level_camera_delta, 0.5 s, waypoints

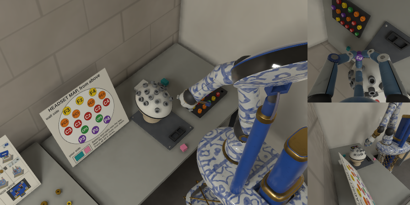R 157 1384 1090, 1 83 56, -72 39 -57, 14, tips 0 -14 146, 14 8 146, -13 8 146. Base. Camera 2331, -1 79 61, 100 1 0

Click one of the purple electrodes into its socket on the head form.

R407490423533492497486t500521488i474485481m525485482 B500500500
